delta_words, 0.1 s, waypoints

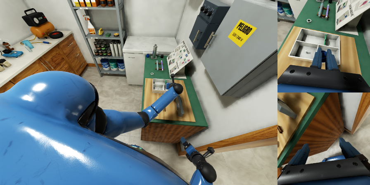R 345 735 106, 16 79 60, 70 34 -63, 94. L 275 629 577, 6 64 77, 100 1 -8, 17. Base. Camera 771, 0 79 61, 100 0 0

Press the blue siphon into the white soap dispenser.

R up 1 ccw 1 L right 30 down 15 away 26 tipright 1 close 17 B500500500
